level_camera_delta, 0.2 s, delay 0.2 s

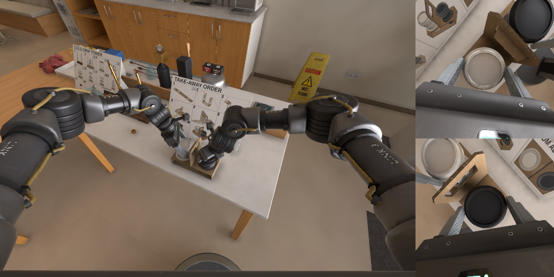R 1 625 432, -25 91 34, 82 0 57, 84. L -113 625 488, 36 93 3, 9 0 -100, 84. Base. Head 0 50. Camera 734, 0 77 64, 100 0 0

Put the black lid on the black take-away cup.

R500505500500500500497 L500505500500500500498 B500500500 E501500
